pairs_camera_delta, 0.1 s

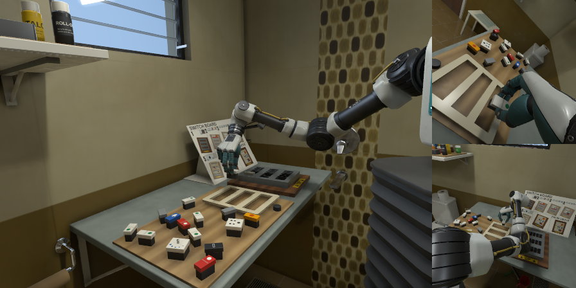R 62 99 979, 1 99 13, -50 12 -86, 18, tips 15 29 124, 23 62 126, 6 62 125, -10 42 56, -22 42 51. Base. Camera 393, -4 -98 -18

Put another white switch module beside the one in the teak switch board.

position x=+32 y=-6 z=+22 rotation rx=-0.7 ry=-9.0 rz=-1.8 grip=-14 thumb thumb_x=+2 thumb_y=+20 thumb_z=-7 index index_x=-2 index_y=-12 index_z=-4 middle middle_x=-1 middle_y=-8 middle_z=-4 ring ring_x=+0 ring_y=-1 ring_z=+1 little little_x=+0 little_y=+0 little_z=+0 | base forward=+0 left=+0 turn_left=+0.0
